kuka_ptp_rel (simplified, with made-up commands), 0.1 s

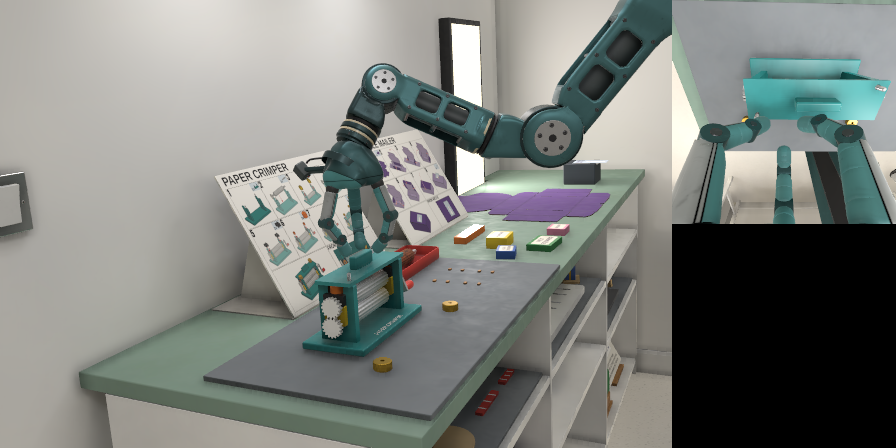R joints 5 32 85 24 -87 147, 585 2 1030, -5 1 -100, -83 -56 3, 38, tips 0 -27 152, 23 13 153, -24 14 152. Torso joints 812. Base. Camera 560 1089 1277, 6 -98 -19, -100 -4 -7

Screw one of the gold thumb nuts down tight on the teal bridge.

PTP_REL {A1 -2.56, A2 -1.63, A3 0.46, A4 -1.46, A5 2.65, A6 1.36}
GRIP(37.7)
